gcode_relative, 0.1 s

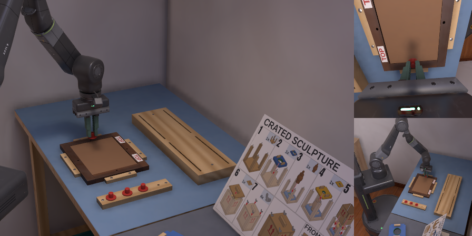R 479 -169 51, 0 0 -100, -76 66 0, 12. Base. Camera -983 -976 905, 85 30 -43, 34 -94 3

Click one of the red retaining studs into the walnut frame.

G91 G1 X2.9 Y3.6 Z-1.3 A0.0 B0.0 C0.0 S0.1
